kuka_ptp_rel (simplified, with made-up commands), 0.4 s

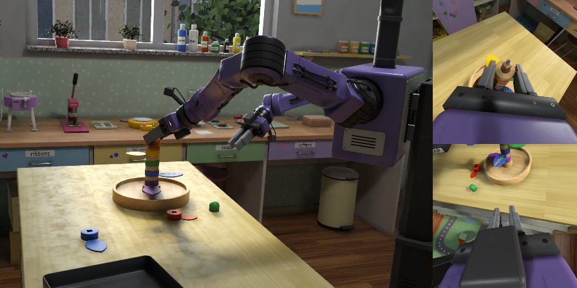R joints 80 49 85 116 -93 -31 6, 489 11 141, 29 76 -58, 93 -36 0, 20. L joints 133 56 31 115 -133 -43 -78, 623 290 191, 82 -1 -57, -1 -100 0, 41. Torso joints 788. Camera -254 1569 543, 45 -86 -23, -88 -47 6

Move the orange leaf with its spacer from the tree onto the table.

R: PTP_REL {A1 -0.01, A2 0.03, A3 -0.01, A4 0.12, A5 -0.25, A6 0.01, A7 0.21}
L: PTP_REL {A1 12.64, A2 -4.21, A3 -6.28, A4 0.65, A5 11.60, A6 3.20, A7 -6.20}
L: GRIP(35.7)
